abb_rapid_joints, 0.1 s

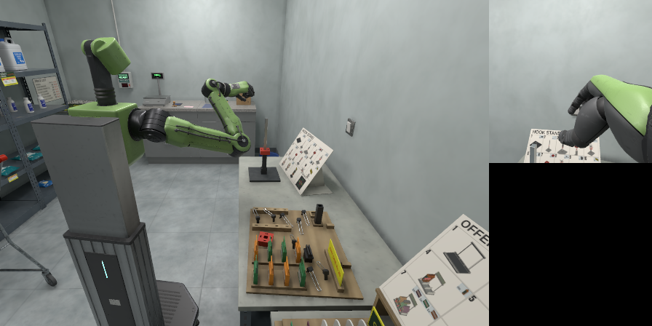R joints 42 58 132 -114 74, 472 -469 1371, 69 -38 -62, 4 -83 56, 20, tips 15 22 125, 15 71 126, 6 44 75, -10 40 66. Torso joints 776. Base. Camera -781 -613 1579, 90 12 -42, 13 -99 1
MoveAbsJ [42.2,58.0,132.3,-113.9,73.7], vmax, fine, tool0;
g_MoveTo 20.2;
Set_thumb [15.0,22.1,124.6];
Set_index [15.3,71.0,125.6];
Set_middle [6.0,43.5,74.5];
Set_ring [-10.2,40.2,65.9];
Set_torso [775.7];
Set_base [0.0,0.0,0.0];

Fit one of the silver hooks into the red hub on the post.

MoveAbsJ [41.2,58.0,131.9,-113.7,73.3], vmax, fine, tool0;
g_MoveTo 20.3;
Set_thumb [15.0,22.0,124.6];
Set_index [15.1,71.2,125.6];
Set_middle [6.0,43.6,74.9];
Set_ring [-10.2,39.5,66.0];
